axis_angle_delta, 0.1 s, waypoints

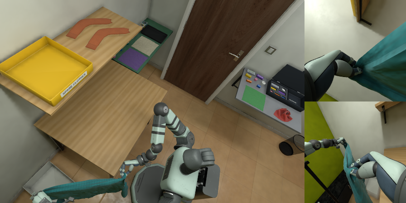R 373 145 336, 9 94 -33, 100 -7 5, 0, tips 12 34 105, 19 41 105, 4 42 106, -10 39 102. L 731 375 344, 64 -3 -77, -73 31 -61, 0, tips 12 -31 105, 18 -42 106, 3 -41 106, -11 -38 103. Base. Camera 366 316 1429, 1 -55 -83, -93 -32 20

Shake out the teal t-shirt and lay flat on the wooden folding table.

right position: 0.0 0.0 -3.1; rotation: 0.43 0.88 0.19 0.1; thumb: 0.6 3.5 -2.1; index: -0.4 -2.2 -1.2; middle: 0.0 -1.1 -0.7; ring: 0.0 0.0 0.0
left position: 0.0 0.0 -3.1; rotation: 0.11 -0.99 0.13 0.1; gripper: 0.1; thumb: 0.5 -3.8 -2.2; index: -0.3 2.3 -1.3; middle: 0.2 1.2 -0.7; ring: 0.0 -0.1 0.0
base: 0.0 0.0 0.0
